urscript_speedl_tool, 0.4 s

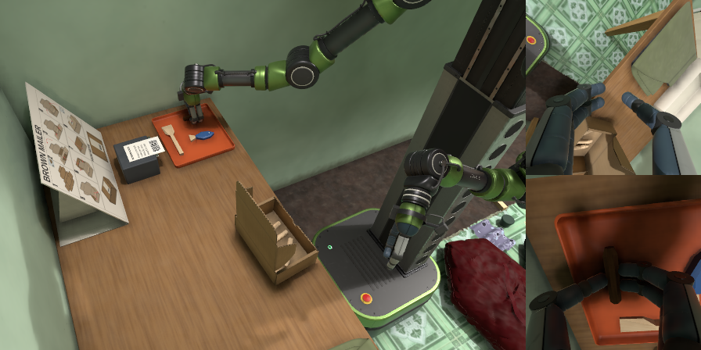R -211 1015 1142, 0 100 -1, 47 -1 -88, 12, tips 0 -15 128, 12 14 130, -12 14 130. L 349 842 474, -16 91 -39, -34 -42 -84, 23, tips 0 21 146, 12 -20 147, -12 -20 147. Base. Camera 1019, 4 76 65, 100 -5 0

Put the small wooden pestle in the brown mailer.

speedl(in_tool([0.001, 0.000, -0.035, 0.00, 0.00, 0.00]), a=5) # right
rq_move(255) # right
set_thumb([0.000, 0.000, 0.000]) # right
set_index([0.000, 0.000, 0.000]) # right
set_middle([0.000, 0.000, 0.000]) # right
speedl(in_tool([0.000, 0.000, 0.000, 0.00, 0.00, 0.00]), a=5) # left
rq_move(208) # left
set_thumb([0.000, 0.000, 0.000]) # left
set_index([0.000, 0.000, 0.000]) # left
set_middle([0.000, 0.000, 0.000]) # left
set_base([0.000, 0.000, 0.000])
